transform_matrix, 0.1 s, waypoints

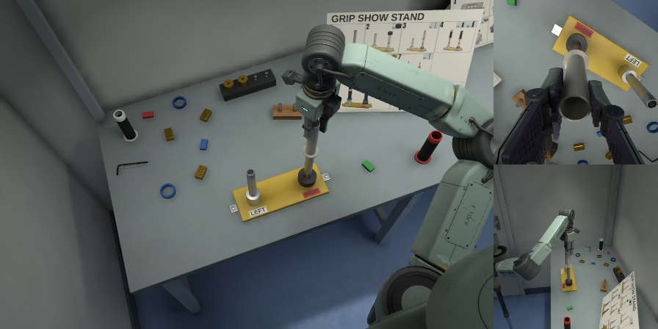R 650 13 1093, 1 -1 -100, -50 87 -1, 24. Base. Camera 188 280 1893, 47 -10 -88, -32 -94 -6
matrix: -0.866 -0.500 0.007 0.650 -0.500 0.866 -0.011 0.013 0.000 -0.013 -1.000 1.093; gripper: 0.024
base: 0.000 0.000 0.000

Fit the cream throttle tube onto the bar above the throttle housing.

matrix: -0.937 -0.348 0.005 0.650 -0.348 0.937 -0.012 0.013 0.000 -0.013 -1.000 1.086; gripper: 0.000
